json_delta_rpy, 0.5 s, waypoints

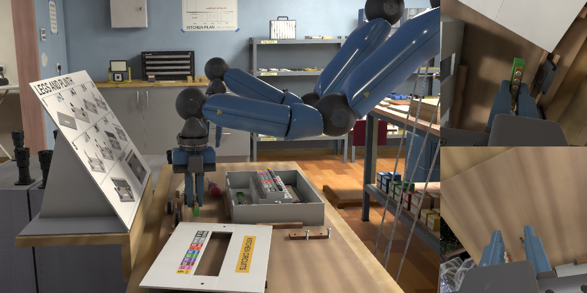R 606 -204 114, 9 0 -100, -98 20 -9, 29. L 659 203 59, 0 0 -100, 99 11 0, 12. Base. Camera 645 1301 414, -4 -98 -20, -100 5 -1

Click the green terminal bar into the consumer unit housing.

{"right": {"position": {"x": -0.4, "y": -0.2, "z": 0.2}}, "left": {"position": {"x": -105.8, "y": -132.0, "z": 47.0}, "rotation": {"roll": -2.0, "pitch": -8.3, "yaw": -5.6}, "grip": 0.00}, "base": {"forward": 0.1, "left": 0.1, "turn_left": 0.0}}
